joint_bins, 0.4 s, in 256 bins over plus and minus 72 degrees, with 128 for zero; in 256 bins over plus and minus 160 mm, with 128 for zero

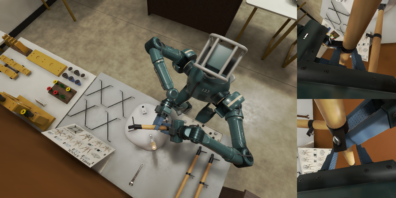R joints 139 15 -115 112 -139 52 -8, 516 66 1127, 89 41 -20, -2 48 88, 50. L joints 105 50 -70 103 -71 67 -152, 481 94 1115, 38 -68 -63, 62 69 -37, 27. Torso joints 263. Base. Camera 631 250 2003, -19 -36 -91, -81 58 -6

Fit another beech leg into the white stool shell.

128 128 128 128 128 128 128 23 128 128 128 128 128 128 128 2 128 128 128 128
